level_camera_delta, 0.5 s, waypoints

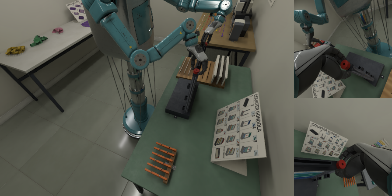R 249 455 608, 0 100 0, 53 0 -85, 36, tips 15 21 124, 25 72 125, 6 72 125. L 387 456 909, 0 100 0, 76 0 66, 36, tips 15 -22 125, 24 -74 125, 7 -71 125. Base. Camera 1600, -4 74 67, 100 5 0

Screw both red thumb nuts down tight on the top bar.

R499493500500475500503t500499500i499501500m500502500 L499492500500499500504t500502500i499499500m499495501 B500500500
